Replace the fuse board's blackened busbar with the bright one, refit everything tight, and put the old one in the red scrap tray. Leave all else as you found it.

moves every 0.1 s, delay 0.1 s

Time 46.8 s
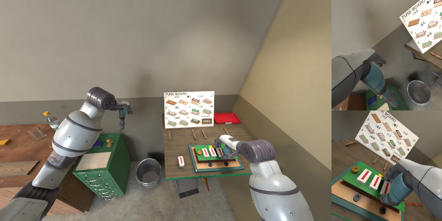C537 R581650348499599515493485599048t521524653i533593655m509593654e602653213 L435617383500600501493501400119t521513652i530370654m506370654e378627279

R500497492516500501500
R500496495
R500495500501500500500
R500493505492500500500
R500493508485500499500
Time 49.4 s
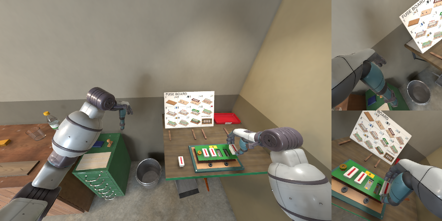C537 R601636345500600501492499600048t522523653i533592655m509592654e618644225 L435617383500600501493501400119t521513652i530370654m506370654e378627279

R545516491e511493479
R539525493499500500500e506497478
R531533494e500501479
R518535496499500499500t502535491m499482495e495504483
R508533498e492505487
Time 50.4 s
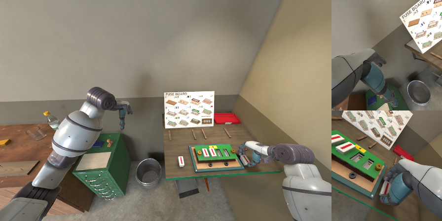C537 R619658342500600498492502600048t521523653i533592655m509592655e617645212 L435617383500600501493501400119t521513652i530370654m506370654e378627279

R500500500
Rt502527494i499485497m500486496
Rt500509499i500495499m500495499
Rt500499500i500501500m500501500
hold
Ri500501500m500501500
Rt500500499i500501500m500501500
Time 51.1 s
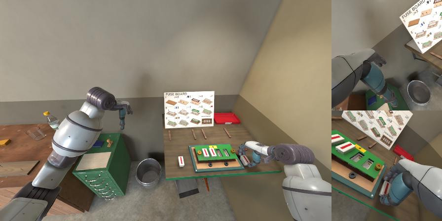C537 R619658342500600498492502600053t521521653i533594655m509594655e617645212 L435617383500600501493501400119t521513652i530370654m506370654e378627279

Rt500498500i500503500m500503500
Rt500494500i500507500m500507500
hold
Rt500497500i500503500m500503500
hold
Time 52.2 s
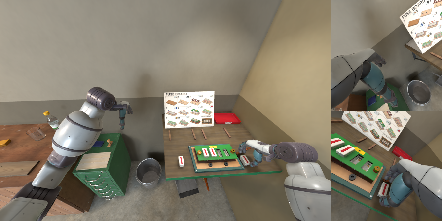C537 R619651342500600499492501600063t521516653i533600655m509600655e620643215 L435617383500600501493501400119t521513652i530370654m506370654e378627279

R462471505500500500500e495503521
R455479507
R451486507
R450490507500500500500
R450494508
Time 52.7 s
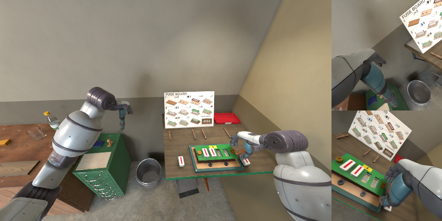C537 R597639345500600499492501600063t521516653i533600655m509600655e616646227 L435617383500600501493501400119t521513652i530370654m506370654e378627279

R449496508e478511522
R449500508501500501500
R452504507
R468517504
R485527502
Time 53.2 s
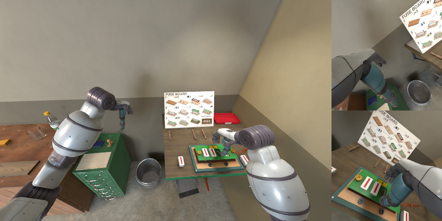C537 R572639349500600500493500600063t521516653i533600655m509600655e605651235 L435617383500600501493501400119t521513652i530370654m506370654e379627279

R497529500
R500522499
R500512500
R499505500
hold
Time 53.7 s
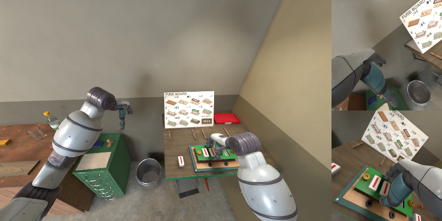C537 R570649349500600500493500600063t521516653i533600655m509600655e602653229 L435617383500600501493501400119t521513652i530370654m506370654e378627279

hold
hold
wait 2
R501499499
hold
hold
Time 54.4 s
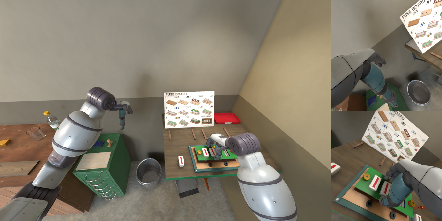C537 R570649349500600500493500600063t521516653i533600655m509600655e603653229 L435617383500600501493501400119t521513652i530370654m506370654e378627279

hold
R500502501
R500504501t500502500i500498500m500498500
Rt500505500i500495500m500494500
Ri500495500
Rt500504500i500495500m500494500
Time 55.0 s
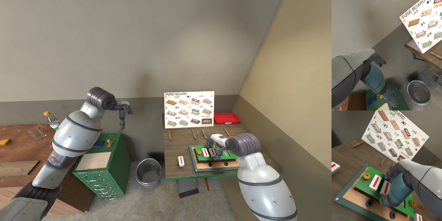C537 R570650349500600500493500600057t521519653i533597655m509596655e603653228 L435617383500600501493501400119t521513652i530370654m506370654e378628279

Rt500504500i500494500m500494500
Rt500499500m500499500
Rt501512499i500494499m500494498
Rt502526495i499489498m500488496
R500500499501500500500t503537490i498483496m499482494
R499499497506500500500
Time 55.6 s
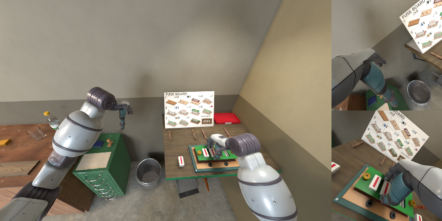C537 R570651349500600500493500600049t521523653i534593655m509593655e603653228 L435617383500600501493501400119t521513652i530370654m506370654e378628279

R499498495511500500500t503536490i498480496m499480494
R500497493515500501500
R500496492516500501500
R500497492517500501500
R500497493516500501500
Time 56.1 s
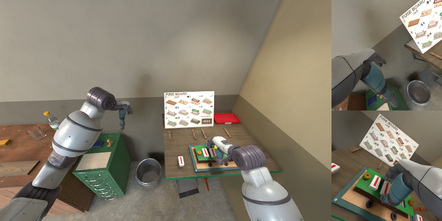C537 R570649347498597524493476597048t521524653i533593655m509593655e600654210 L435617383500600501493501400119t521513652i530370654m506370654e378628279

R499496496
R500495500501500500500
R500494505492500500500
R500493509485500499500
R501492510481500499500
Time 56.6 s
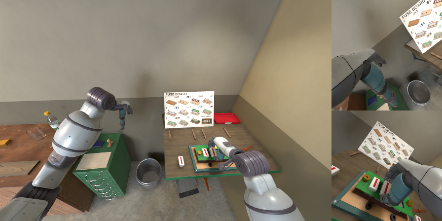C537 R570647348498598521493479597048t521524653i533592655m509593655e601654214 L435617383500600501493501400119t521513652i530370654m506370654e378628279

R501492508481500499500
R500493504488500499500
hold
hold
hold
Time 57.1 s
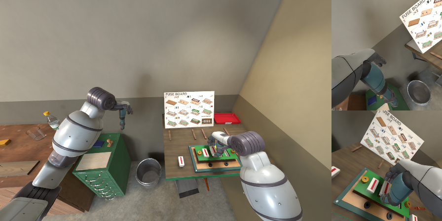C537 R570644349500600504493496600048t521524653i533592655m509593655e604652229 L435617383500600501493501400119t521513652i530370654m506370654e378628279

R495490500
R488482499499500500500
R474479496e487503522
R461484493498500500500
R453492491498501500500
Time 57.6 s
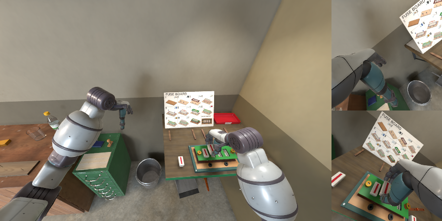C537 R560637346499600502493498600048t521524653i533592655m509593655e599653236 L435617383500600501493501400119t521513652i530370654m506370654e378627279

R452499491
R453509491498500500500
R456516492
R463526493498500500500
R470534494
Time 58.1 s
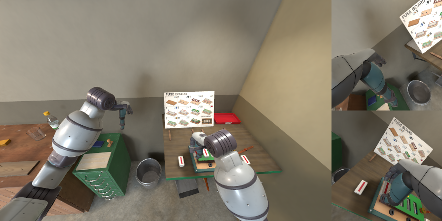C537 R537643342500600499494501600048t521524653i533592655m509593655e587657238 L435617383500600501493501400119t521513652i530370654m506370654e378627279

R482536496
R493533498
R500525499
R501518499
R500509500
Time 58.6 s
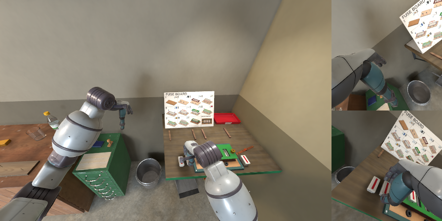C537 R532657341500600499494501600048t521524653i533592655m509593655e585659229 L435617383500600501493501400119t521513652i530370654m506370654e378627279

R500504500
hold
R500501500
Rt503527494i499485497m500485496
Rt501509499i500495499m500495499
Rt500499500i500501500m499500500
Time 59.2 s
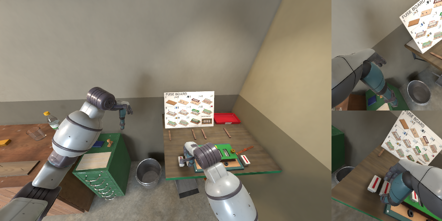C537 R532658341500600499494501600049t521523653i534592655m509592655e585659228 L435617383500600501493501400119t521513652i530370654m506370654e378628279

Rm500501500
Ri500501500m500501500
Rt500501500i500501500m500501500
Rt500498500i500503500m500503500
Rt500494500i500507500m500507500
Rt500493500m500507500
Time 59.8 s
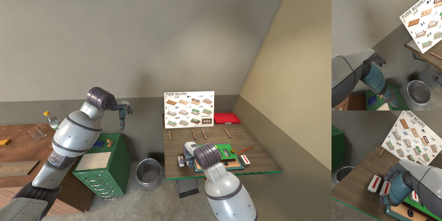C537 R532658341500600499494501600057t521519653i534597655m509597655e585659228 L435617383500600501493501400119t521513652i530370654m506370654e378627279

Rt501496500i500503500m500503500
Rt501500500
hold
R500497500t500501500
R500486500
R502474501
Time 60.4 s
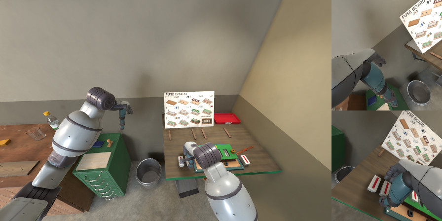C537 R532656341500600499494501600064t521516653i534600655m509600655e585659230 L435617383500600501493501400119t521513652i530370654m506370654e378627279

R512465504
R523462507
R535467510
R543475511500499500500
R549484512
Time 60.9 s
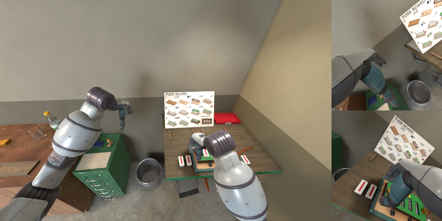C537 R546640345500600499493501600064t521516653i534600655m509600655e592655240 L435617383500600501493501400119t521513652i530370654m506370654e378627279

R547493512501500500500
R531512508
R512529503
R501531500
R499523500
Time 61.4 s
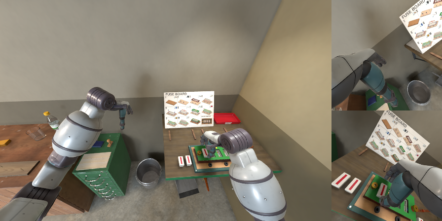C537 R559646348500600500493500600064t521516653i534600655m509600655e598654234 L435617383500600501493501400119t521513652i530370654m506370654e378628279

R500512500
hold
R500501500
hold
hold
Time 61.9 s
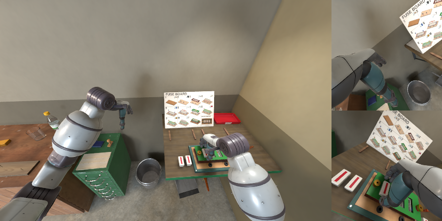C537 R559650348500600500493500600064t521516653i534600655m509600655e598654231 L435617383500600501493501400119t521513652i530370654m506370654e378627279

hold
hold
hold
R499500500
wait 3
R500501500
R500503500t500502500i500498499m500498499
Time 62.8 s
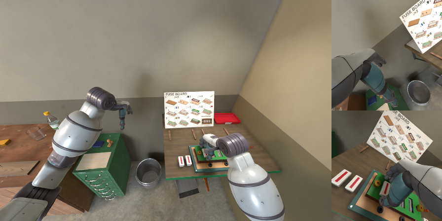C537 R558650348500600500493500600064t521516653i534600655m509600655e598654231 L435617383500600501493501400119t521513652i530370654m506370654e378627279

Rt500505500i500495499m500494499
Ri500495500
Rt500505500i500495500m500495500
Rt500504500i500496500m500496500
Rt500504500i500495500m500501500
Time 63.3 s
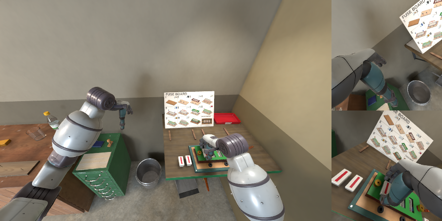C537 R558650348500600500493500600053t522521653i534594654m509594654e598654231 L435617383500600501493501400119t521513652i530370654m506370654e378627279

Rt500505500i500498500m500498500
Rt501519497i499492499m500491498
Rt503532492i499485497m500485496
Rt503535490i498483496m500484495
R500500499501499500500t503536490i498480496m499481495
R500499497506499500500
R500498495511500501500
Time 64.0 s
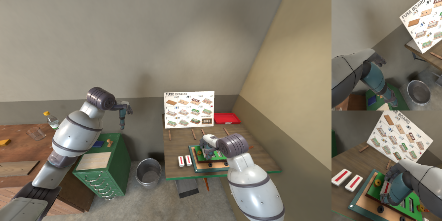C537 R558650348500600502492498600048t522524653i533593654m509593654e598654228 L435617383500600501493501400119t521513652i530370654m506370654e378627279

R500497493514500501500
R500497493516500501500
R500497492517500502500
R500497493516500502500
R499496496
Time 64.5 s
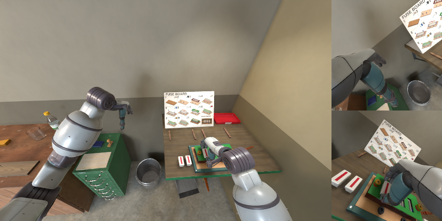C537 R559649346498596526493474596048t521524653i533593655m508593655e597655208 L435617383500600501493501400119t521513652i530370654m506370654e378627279

R499495500502500500500
R500494505492500499500
R500493509485500499500
R500492510481500499500
R500492508481500499500
